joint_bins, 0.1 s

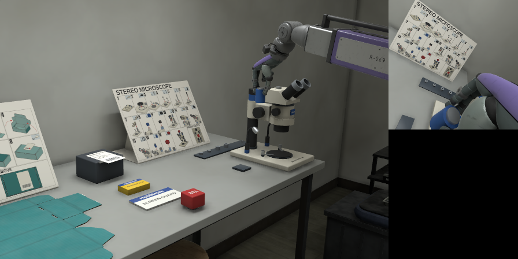R joints 25 98 78 0 -62 1, 655 -270 299, 0 1 -100, 90 -44 -1, 27, tips 15 25 122, 24 67 123, 6 67 123, -8 28 64, -17 31 56. Torso joints 700. Base. Camera 62 1126 530, 51 -83 -24, -85 -53 3

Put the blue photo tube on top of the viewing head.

136 131 139 134 125 118 33 128 128 128 128 128 128 128 128 128 128 128 128 128 128 128 128 128 128 128
